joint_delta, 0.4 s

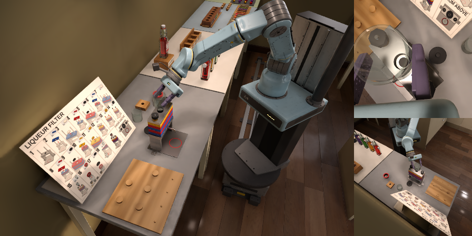R joints -25 42 -48 102 103 39 67, 714 -54 1094, 79 4 -62, 7 -100 3, 54. Torso joints 586. Base. Camera 1024 636 1689, -37 -62 -69, -87 50 1

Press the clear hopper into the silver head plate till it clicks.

R497504499498499490501495 T499 B500500500
